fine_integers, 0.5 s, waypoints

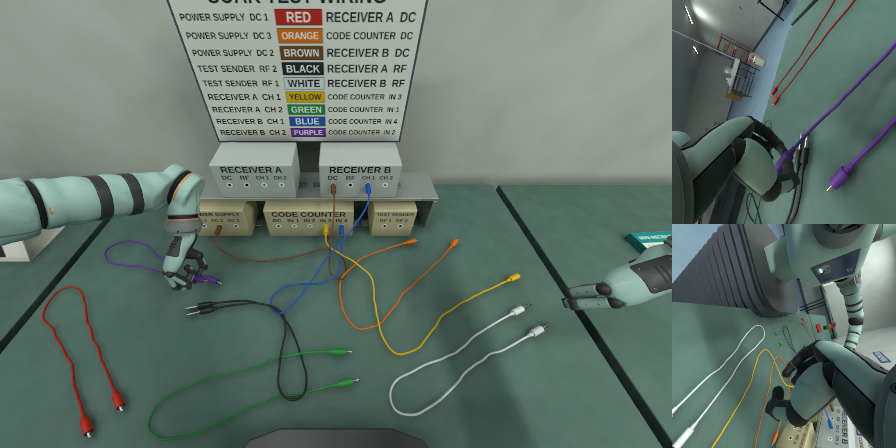R 331 -351 200, 32 12 -94, -33 94 0, 9, tips 15 24 90, 15 54 92, 6 37 62. L 438 296 60, -11 -29 -95, 93 -36 0, 2, tips 14 -29 90, 16 -47 92, 6 -38 53. Base. Head 0 39. Camera 153 -1 552, 68 0 -73, 0 -100 0
33088,-35102,19967,-4687,27638,878,858,1459,2438,9043,1450,5430,9196,563,3683,6221,43789,29583,5987,24212,16603,-3887,150,1440,-2852,9033,1578,-4739,9172,564,-3786,5291,0,0,0,4,6806

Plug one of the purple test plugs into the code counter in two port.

33080,-35133,19961,-4688,27636,871,861,1451,2447,9042,1484,5500,9146,562,3703,6199,46430,24219,8485,18301,22654,-2580,0,1750,-4882,7718,1944,-2845,7819,563,-3768,5247,-8,-5,0,7,6805
